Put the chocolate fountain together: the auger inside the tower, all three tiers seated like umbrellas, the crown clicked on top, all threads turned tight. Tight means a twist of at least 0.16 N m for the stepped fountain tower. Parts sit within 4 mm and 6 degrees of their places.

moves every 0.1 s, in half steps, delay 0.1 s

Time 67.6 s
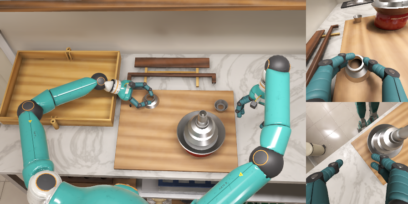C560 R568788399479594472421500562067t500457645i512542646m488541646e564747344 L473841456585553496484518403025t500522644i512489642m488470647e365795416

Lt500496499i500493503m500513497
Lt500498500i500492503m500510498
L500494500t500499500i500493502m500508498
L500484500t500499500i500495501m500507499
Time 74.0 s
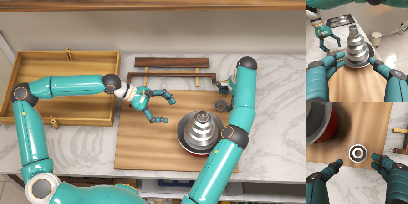C560 R554831444478597497488500599067t500457645i512542646m488541646e548773373 L494795414583553482468517407058t500538645i512463646m488462647e372762414

hold
hold
R495508503
R491518504498500500500
R487536504
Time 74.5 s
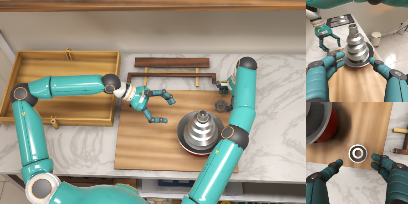C560 R554832444478597497488500599067t500457645i512542646m488541646e548774374 L494795414583553482468517407058t500538645i512463646m488462647e372762414

R485550501t500504500i500496500m500496500
R488552500t500512500i500488500m500488500
R492542498t500512500m500488500
R494528499t500512500i500488500m500488500
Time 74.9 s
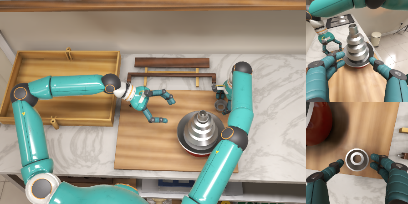C560 R551842444478597497488501599054t500464645i512535646m488535647e549777374 L494795414583553482468517407058t500538645i512463646m488462647e372762414

R496514499t500503500i500498500m500498500
R498504502t500513497i500490498m500490498
Rt500524492i500482496m500482495
Rt500531487i500476493m500475492
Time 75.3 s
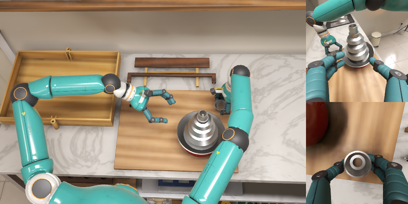C560 R550845444478597497488501599039t500472645i512528646m488528646e549778373 L494795414583553482468517407058t500538645i512463646m488462647e372762414

Rt500527488
Rt500526490i500477493
Rt500523491i500479493m500478493
Rt500521492i500480494m500479494
R500494500t500520493i500481495m500480495
